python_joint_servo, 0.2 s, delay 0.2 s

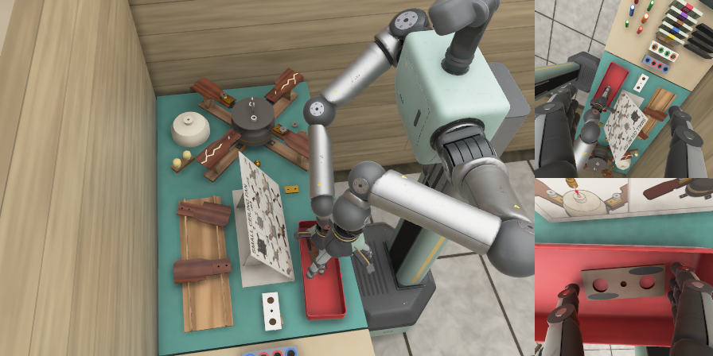R joints 61 -15 -117 65 -60 -21 -99, 372 139 24, 7 1 -100, 2 -100 -1, 126, tips 0 -76 145, 23 74 147, 0 74 147, -23 74 147. L joints 161 60 -146 122 -85 30 -23, 407 382 499, 0 0 -100, 94 35 0, 126, tips 0 76 145, 23 -74 147, 0 -74 147, -23 -74 147. Torso joints 925. Base. Camera 632 833 1565, -7 -55 -83, -99 13 0
right.servo_j([1.070, -0.268, -2.046, 1.126, -1.042, -0.372, -1.735])
right.gripper.move(0.126)
right.move_thumb(0.000, -0.076, 0.145)
right.move_index(0.023, 0.074, 0.147)
right.move_middle(0.000, 0.074, 0.147)
right.move_ring(-0.023, 0.074, 0.147)
left.servo_j([2.814, 1.056, -2.545, 2.131, -1.478, 0.521, -0.396])
left.gripper.move(0.126)
left.move_thumb(0.000, 0.076, 0.145)
left.move_index(0.023, -0.074, 0.147)
left.move_middle(0.000, -0.074, 0.147)
left.move_ring(-0.023, -0.074, 0.147)
torso.move(0.925)
base.move(0.000, 0.000, 0.000)

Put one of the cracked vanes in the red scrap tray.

right.servo_j([1.133, -0.237, -1.991, 1.246, -1.121, -0.381, -1.660])
right.move_index(0.023, 0.073, 0.147)
right.move_ring(-0.023, 0.073, 0.147)
